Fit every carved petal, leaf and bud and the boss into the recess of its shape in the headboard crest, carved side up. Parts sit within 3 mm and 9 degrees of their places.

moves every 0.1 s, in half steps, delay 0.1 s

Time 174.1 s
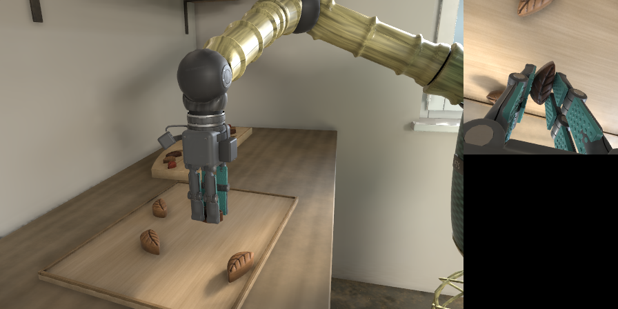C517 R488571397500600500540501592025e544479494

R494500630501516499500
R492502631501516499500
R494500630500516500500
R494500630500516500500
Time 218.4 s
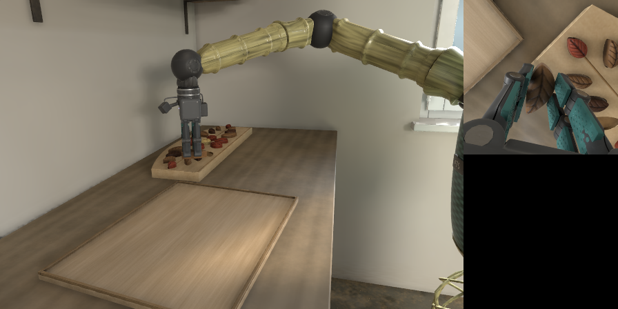C517 R470571494500600500489500599031e574489550

R515498577500568500500
R515498577500568500500
R515500577500570500500
R515504574501568499500
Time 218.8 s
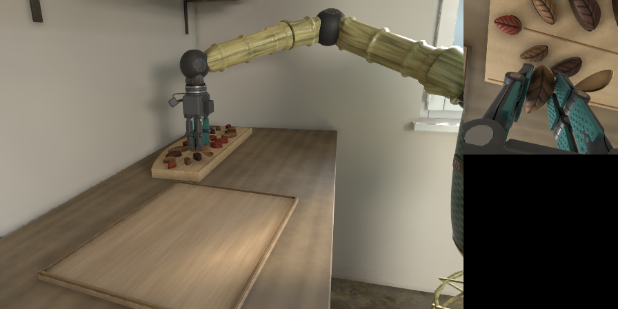C517 R473571511500600500541500591031e582487556

R514506567501564499500
R513508563500560500500
R510512551500550500500
R507512540501538499500
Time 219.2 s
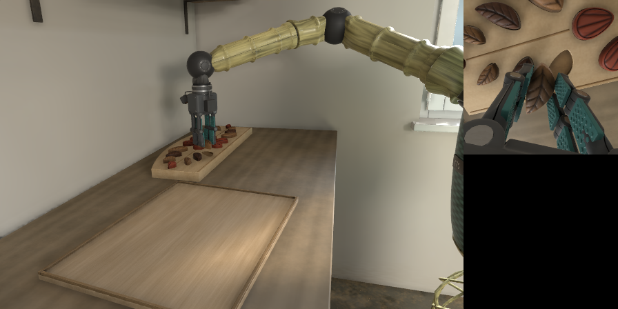C517 R477573527500600499580500560031e588486561

R505510526503526500500
R504506516501514501500
R503502509500506500500
hold
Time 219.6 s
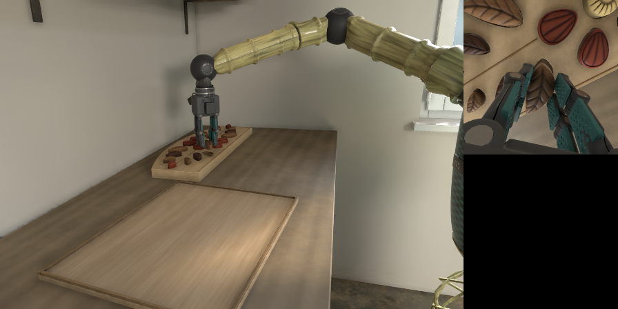C517 R478575534500600500591500541031e591486562

hold
hold
hold
hold
